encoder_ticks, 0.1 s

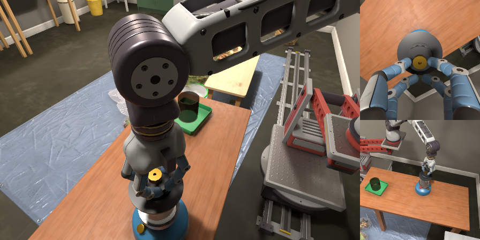R joints 48 46 60 -1 74 168, 778 -523 975, 0 -1 -100, -82 57 0, 30, tips 18 -24 147, 18 23 146, -18 11 143, -18 -11 143. Torso joints 339. Camera 956 -406 1337, -67 -28 -69, -40 92 1
2590,2567,2727,2041,2895,3955,30,18,-24,147,18,23,146,-18,11,143,-18,-11,143,339

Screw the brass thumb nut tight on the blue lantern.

2593,2555,2751,2042,2881,3741,36,18,-25,146,18,26,146,-18,23,146,-18,-23,146,339
